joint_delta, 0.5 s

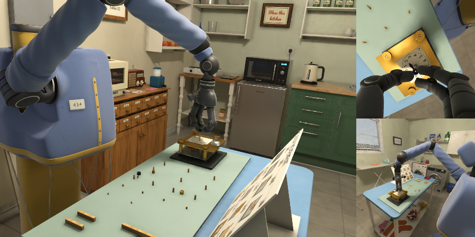R joints 130 0 -109 103 -62 35 41, 612 207 124, -1 0 -100, -89 45 0, 4, tips 0 -15 159, 15 13 161, -15 9 159. Torso joints 454. Base. Camera 1141 -782 472, -53 81 -26, 82 57 8

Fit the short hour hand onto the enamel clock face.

R487496501499492486551496t500503498i500497499m500501500 B500500500
